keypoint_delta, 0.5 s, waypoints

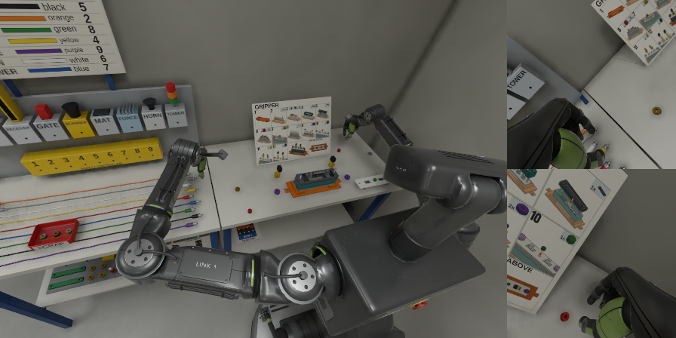R 531 701 939, 1 100 -2, -10 2 99, 10, tips 15 29 125, 15 65 125, 6 43 74, -10 40 66, -21 39 60. L -150 639 584, 0 100 0, 3 0 -100, 14, tips 15 -26 125, 15 -68 125, 7 -43 74, -10 -40 66, -21 -39 59. Base. Camera 815, 5 72 69, 100 -7 0

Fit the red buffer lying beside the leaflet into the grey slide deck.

R500599503501501498500500507t500499500i500500500r500500500l500500499 L501499499500501505500501496t500501500i500500500m500500500r500500500l500500500 B500500500
